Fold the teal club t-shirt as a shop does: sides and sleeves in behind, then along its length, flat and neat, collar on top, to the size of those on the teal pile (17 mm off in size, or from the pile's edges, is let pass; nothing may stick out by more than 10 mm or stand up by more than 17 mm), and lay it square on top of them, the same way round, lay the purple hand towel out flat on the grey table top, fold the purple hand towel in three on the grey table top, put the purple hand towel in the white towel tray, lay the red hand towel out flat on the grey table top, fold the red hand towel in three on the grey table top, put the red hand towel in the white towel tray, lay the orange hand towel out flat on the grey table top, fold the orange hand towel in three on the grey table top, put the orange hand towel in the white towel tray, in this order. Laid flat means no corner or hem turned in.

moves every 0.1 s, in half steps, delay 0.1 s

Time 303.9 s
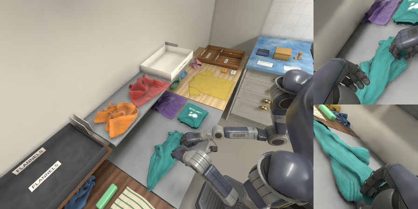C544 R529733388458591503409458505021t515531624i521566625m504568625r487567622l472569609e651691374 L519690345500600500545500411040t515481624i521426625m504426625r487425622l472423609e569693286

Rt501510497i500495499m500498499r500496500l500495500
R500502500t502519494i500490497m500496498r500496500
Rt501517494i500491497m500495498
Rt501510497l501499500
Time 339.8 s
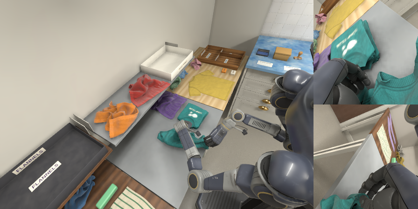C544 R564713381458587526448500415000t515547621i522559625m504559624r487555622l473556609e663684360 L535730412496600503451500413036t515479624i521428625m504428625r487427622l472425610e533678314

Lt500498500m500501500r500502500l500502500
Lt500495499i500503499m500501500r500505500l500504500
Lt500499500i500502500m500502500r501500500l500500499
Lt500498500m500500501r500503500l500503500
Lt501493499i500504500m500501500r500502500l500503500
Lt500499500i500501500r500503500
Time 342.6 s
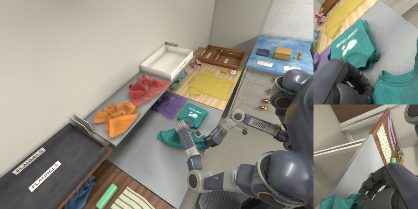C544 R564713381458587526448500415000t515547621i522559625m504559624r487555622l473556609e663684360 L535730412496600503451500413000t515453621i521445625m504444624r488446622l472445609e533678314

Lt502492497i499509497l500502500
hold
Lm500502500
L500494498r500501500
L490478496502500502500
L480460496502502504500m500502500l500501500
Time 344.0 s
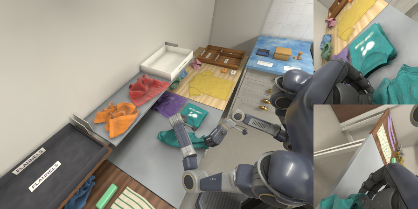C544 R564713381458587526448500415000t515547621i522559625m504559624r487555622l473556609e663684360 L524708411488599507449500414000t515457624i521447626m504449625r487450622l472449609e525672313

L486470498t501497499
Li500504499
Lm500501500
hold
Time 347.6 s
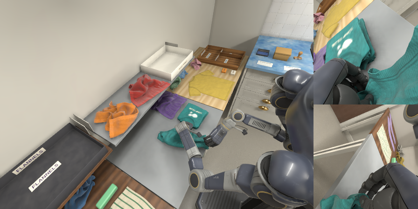C544 R564713381458587526448500415000t515547621i522559625m504559624r487555622l473556609e663684360 L537734413495600502451500413008t517460620i521439623m504434624r487436622l472434610e535679314

Lt500497500i500503500m500503500
Lt500496499i500504500m500503500r500502500l500502500
Lt500494498i500505499m500504499r500503500l500502500
Lr500503500l500503500
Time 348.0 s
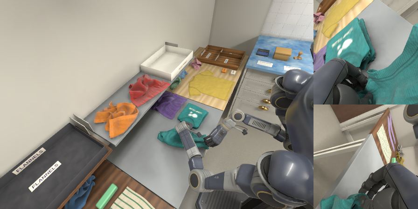C544 R564713381458587526448500415000t515547621i522559625m504559624r487555622l473556609e663684360 L537734413495600502451500413004t516458620i521441624m504437624r487439622l472436609e535679314

Lt500494499i500505499m500503500r500503500l500503500
hold
Lt501494498i499506498m500502500r500502500l500502500
Lt501492497i499507498m500503499r500503500l500503500
hold
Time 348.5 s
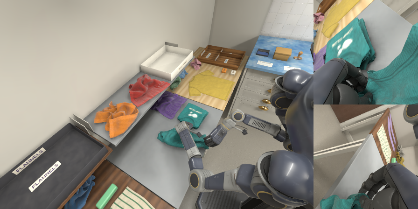C544 R564713381458587526448500415000t515547621i522559625m504559624r487555622l473556609e663684360 L537734413495600503451500413001t516457621i521441624m504440624r487442622l472441609e535679314

hold
Li500508498m501503500
Lr500501500
Lt501491497l500501500
Li499508497m500503499r500502500
Lt501490496i499509497l500502500
Lt501490496m500503499
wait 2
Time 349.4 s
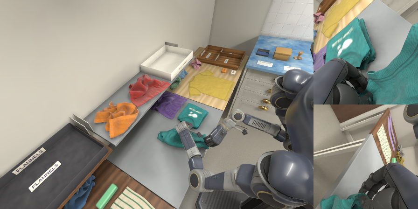C544 R564713381458587526448500415000t515547621i522559625m504559624r487555622l473556609e663684360 L537734413495600503451500413000t516457622i521442625m504443624r487446622l472444609e535678314

Lt501489496m500503499r500501500
hold
Li500510497
Ll500501500
Lr500501500
Lm500504499
L498492498t501488495
L490472496502500502500i499510496
L484454496502502504500
L482448494502502506500l500501500e480488494
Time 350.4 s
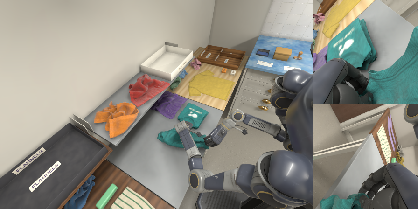C544 R564713381458587526448500415000t515547621i522559625m504559624r487555622l473556609e663684360 L535728413494600503450500413000t516457622i521442625m504444625r487447622l472445609e534678314

L482448494502502506500i500511496r500501500e478488494
L482448496504502504500e482488496
L482450496504502504500
L482450496502502504500
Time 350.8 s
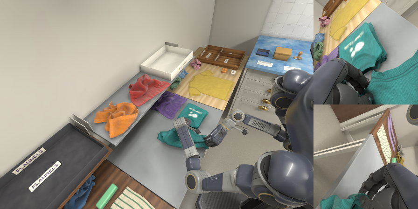C544 R564713381458587526448500415000t515547621i522559625m504559624r487555622l473556609e663684360 L531718412491599506449500414000t517457622i521442625m504444625r487448622l472446609e530675312

L482448496502502504500
L482448496502502504500
L482450496502500504500
L482450496502500506500
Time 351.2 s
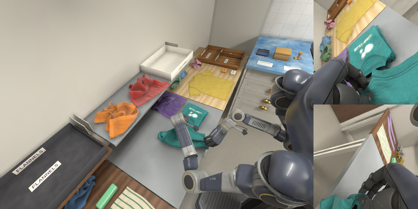C544 R564713381458587526448500415000t515547621i522559625m504559624r487555622l473556609e664684360 L526707411487599508448500414000t517457622i522442625m504444625r487448622l472446609e526673312

L484458496502502504500
L492476498502502502500
hold
hold
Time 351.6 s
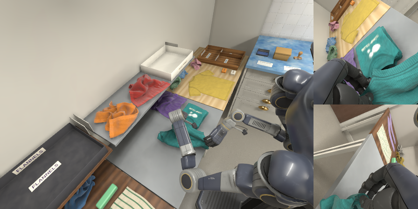C544 R564713381458587526448500415000t515547621i522559625m504559624r487555622l473556609e664684360 L524700411485598509448500415000t517457622i522442625m504444625r487448622l472446609e524671313

hold
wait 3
R492472494502502502500 L492480492504500506500
R482442490 L480460486508500512500
R476432488502502502500 L474452482508500514500
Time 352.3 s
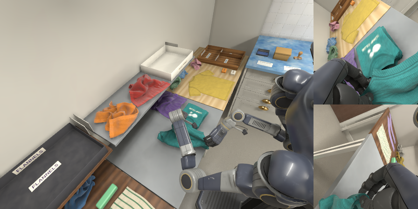C544 R562707381457586527447500415000t515547621i522559625m504559624r487555622l473556609e661685362 L521696410481597512448500415000t517457622i522442625m504444625r487448622l472446609e524671311

R476434486502504504500 L474452482508500514500
R476434484502504504500 L474452482510500514500
R476434482502502504500 L474452478508500514500
R474436480502502504500 L474452476508500514500e482490480
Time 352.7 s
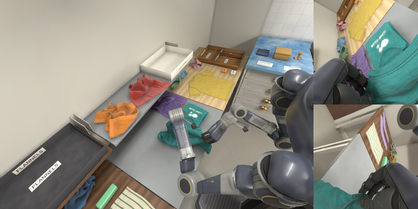C544 R557692377456585529445500416000t515547621i522559625m504559624r487555622l473556609e651690370 L515686406471594518448500415000t517457622i522442625m504444625r487448622l472446609e521670307

R474436476502504504500 L472450476508500516500
R474436474 L472450474508500516500
R474438474502502502500 L474450470508500514500
R476438472502502504500 L474450468510500514500
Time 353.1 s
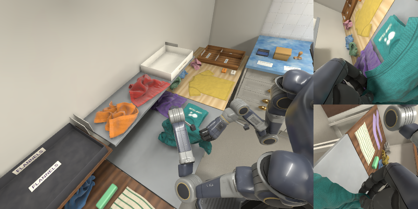C544 R551680373455583531443500418000t515547621i522559625m504559624r487555622l473556609e632694381 L509676401461589523448500415000t517457622i522442625m504444625r487448622l472446609e518668303

R476438470502504504500 L472448468510500514500
R474438468502504504500 L472446468506498512500
R474440466502502504500 L474446466504498510500
R474440464502502504500 L472446464506500508500
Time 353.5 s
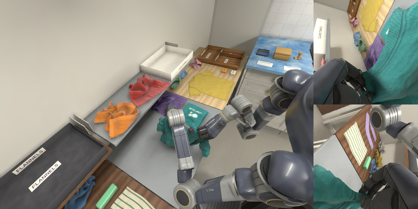C544 R545666367453581534441500419000t515547621i522559625m504559624r487555622l473556609e609690387 L502664395453583528448500414000t517457622i522442625m504444625r487448622l472446609e516666298

R472440460502504504500 L470444462506500508500
R470440458502504504500 L470444460504498510500
R470440456504502504500 L468444456504498510500
R470440454504502504500 L468444456506498508500
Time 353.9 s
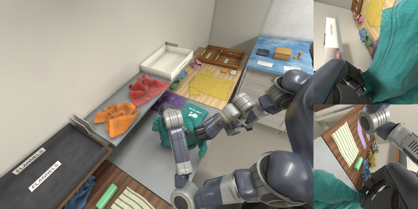C544 R538653358452580537439500421000t515547621i522559625m504559624r487555622l473556609e587679386 L495652386447579531449500414000t517457622i522442625m504444625r487448622l472446609e512662294

R468440452502502504500 L468442454506498508500e484474472
R466442450502504504500 L466442452504498510500
R466444450502504504500 L466440450504498510500
R466444448502502504500 L466440450506500510500
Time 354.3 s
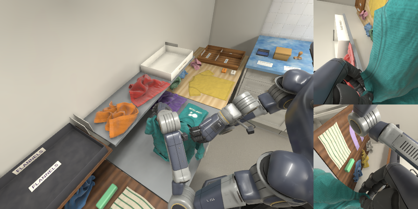C544 R530640347451577540437501422000t515547621i522559625m504559624r487555622l473556609e573665379 L487639376441574534450500413000t517457622i522442625m504444625r487448622l472446609e509656288

R466442446502502506500 L464440448506500510500
R466442442502502506500 L464440446504498508500
R468448446502502504500m501497499 L468442450504498508500
R482468468 L482464470
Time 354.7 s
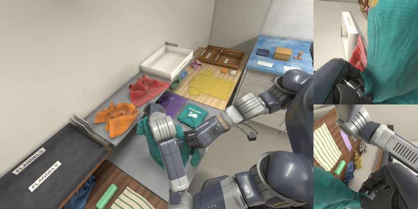C544 R522628335450575543436500424000t515547621i522559625m504559624r487555622l473556609e565652370 L478626364436568536451500413000t517457622i522442625m504444625r487448622l472446609e506651282

R496488490500500502500 L498488490
hold
L504498506
hold
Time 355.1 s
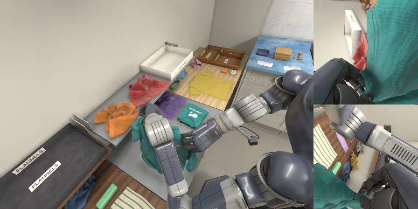C544 R520625332450575543435500424000t515547621i522559625m504559624r487555622l473556609e564650369 L476623361436567537451500413000t517457622i522442625m504444625r487448622l472446609e506650282

hold
hold
hold
hold
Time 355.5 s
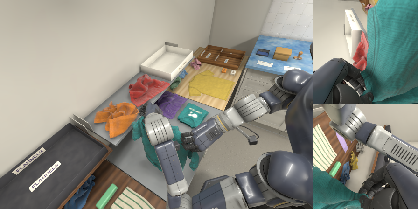C544 R520625332449575543435500424000t515547621i522559625m504559624r487555622l473556609e564650369 L476623361435567537451500413000t517457622i522442625m504444625r487448622l472446609e506650282

hold
hold
hold
hold
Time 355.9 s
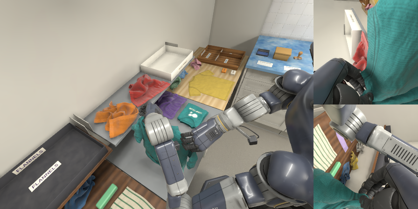C544 R520625332449575543435500424000t515547621i522559625m504559624r487555622l473556609e564651369 L476623361435567537451500413000t517457622i522442625m504444625r487448622l472446609e506650282

hold
hold
L504498502
hold
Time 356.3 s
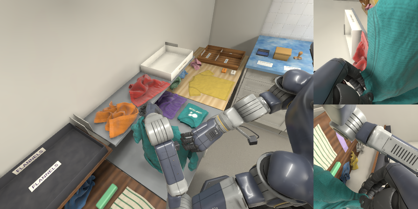C544 R520625332449575543435500424000t515547621i522559625m504559624r487555622l473556609e564651369 L476623361435567537451500413000t517457622i522442625m504444625r487448622l472446609e506650282

hold
hold
hold
hold
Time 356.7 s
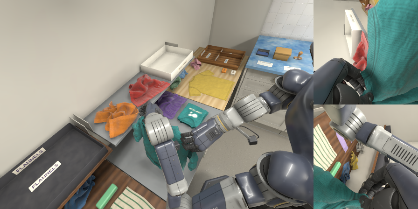C544 R520625332449575543435500424000t515547621i522559625m504559624r487555622l473556609e564650369 L476623361435567537451500413000t517457622i522442625m504444625r487448622l472446609e506650282

hold
hold
hold
hold
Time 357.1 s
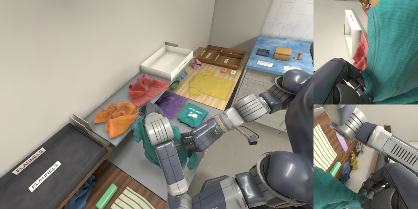C544 R520625332449575543435500424000t515547621i522559625m504559624r487555622l473556609e564650369 L476623361435567537451500413000t517457622i522442625m504444625r487448622l472446609e506650282

hold
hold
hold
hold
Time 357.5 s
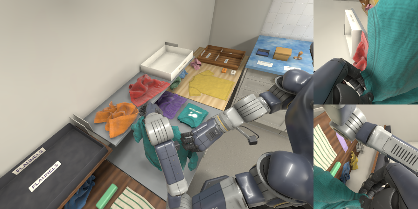C544 R520625332449575543435500424000t515547621i522559625m504559624r487555622l473556609e564650369 L476623361435567537451500413000t517457622i522442625m504444625r487448622l472446609e506650282

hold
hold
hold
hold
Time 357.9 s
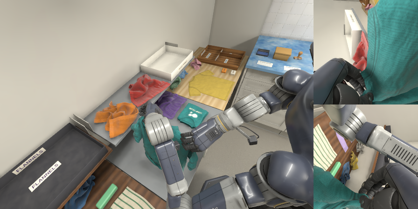C544 R520625332449575543435500424000t515547621i522559625m504559624r487555622l473556609e564650369 L476623361435567537451500413000t517457622i522442625m504444625r487448622l472446609e506650282

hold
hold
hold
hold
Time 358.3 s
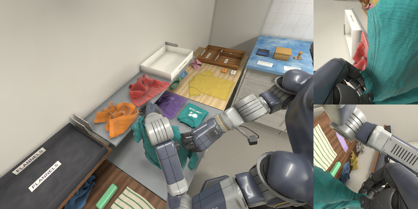C544 R520625332449575543435500424000t515547621i522559625m504559624r487555622l473556609e564650369 L476623361435567537451500413000t517457622i522442625m504444625r487448622l472446609e506650282

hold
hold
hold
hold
